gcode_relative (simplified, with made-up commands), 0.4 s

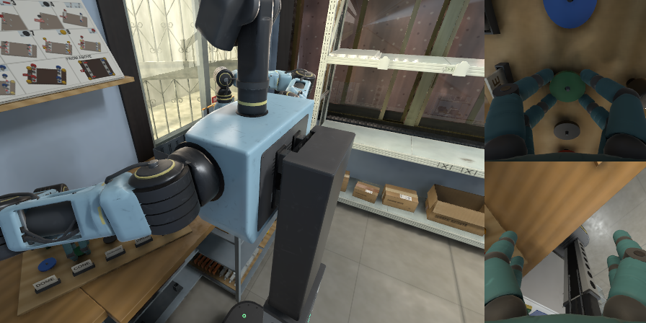R 347 -301 271, 0 0 -100, -68 -73 0, 112, tips 19 -66 131, 19 66 131, -19 66 131, -19 -66 131. L 533 265 27, 0 0 -100, 92 -38 0, 31, tips 19 25 131, 19 -22 131, -19 -19 132, -19 26 131. Base. Camera -185 419 676, 45 -72 -52, -85 -53 0

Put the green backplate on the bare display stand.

T2 G91 G1 X0.4 Y0.3 Z8.2 A0.0 B0.0 C0.0 S12.9
T2 M100 (thumb) 0.0 -4.6 -1.4
T2 M100 (index) 0.0 8.8 -2.5
T2 M100 (middle) 0.0 4.8 -2.6
T2 M100 (ring) 0.0 -8.1 -2.4
